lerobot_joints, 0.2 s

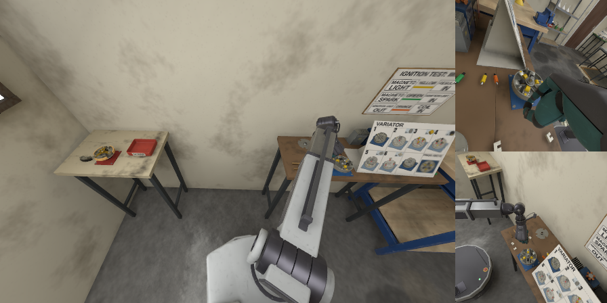R joints 39 91 150 -33 -86 103, 509 -500 95, 21 -9 -97, -73 -68 -10, 0, tips 15 37 122, 16 63 122, 7 33 76, -8 29 69, -17 31 61. Torso joints 643. Base. Camera 31 158 760, 65 -9 -75, -14 -99 0
{"j1.pos": 39.0, "j2.pos": 91.3, "j3.pos": 149.8, "j4.pos": -32.9, "j5.pos": -85.9, "j6.pos": 103.2, "grip.pos": 0, "thumb_x.pos": 14.8, "thumb_y.pos": 37.3, "thumb_z.pos": 121.7, "index_x.pos": 15.7, "index_y.pos": 62.6, "index_z.pos": 122.2, "middle_x.pos": 6.8, "middle_y.pos": 32.8, "middle_z.pos": 75.9, "ring_x.pos": -8.2, "ring_y.pos": 29.1, "ring_z.pos": 69.3, "little_x.pos": -17.0, "little_y.pos": 30.6, "little_z.pos": 61.2, "t1.pos": 642.9, "forward.pos": 0.0, "left.pos": 0.0, "turn_left.pos": 0.0}

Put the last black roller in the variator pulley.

{"j1.pos": 43.6, "j2.pos": 91.3, "j3.pos": 157.8, "j4.pos": -31.5, "j5.pos": -89.5, "j6.pos": 113.7, "grip.pos": 0, "thumb_x.pos": 15.2, "thumb_y.pos": 43.0, "thumb_z.pos": 119.9, "index_x.pos": 16.7, "index_y.pos": 57.3, "index_z.pos": 121.4, "middle_x.pos": 6.7, "middle_y.pos": 32.5, "middle_z.pos": 76.3, "ring_x.pos": -8.5, "ring_y.pos": 29.0, "ring_z.pos": 68.2, "little_x.pos": -16.4, "little_y.pos": 30.8, "little_z.pos": 62.0, "t1.pos": 642.9, "forward.pos": 0.0, "left.pos": 0.0, "turn_left.pos": 0.0}
